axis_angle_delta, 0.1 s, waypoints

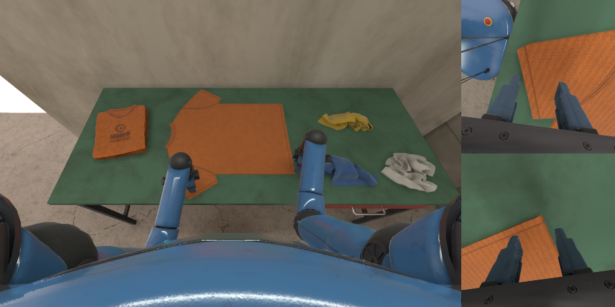R 492 -321 903, 0 0 -100, -97 23 1, 47. L 397 177 897, 0 0 -100, 98 22 0, 50. Base. Head 0 60. Camera 96 0 1709, 50 0 -87, 0 -100 0

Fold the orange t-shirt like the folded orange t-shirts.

right position: 1.5 1.3 -2.5; rotation: -0.01 -0.04 1.00 10.6; gripper: 4.0
left position: -0.5 1.9 -1.8; rotation: -0.01 -0.02 -1.00 10.6; gripper: 4.4
base: 0.1 0.0 0.0
head: -0.5 -0.1
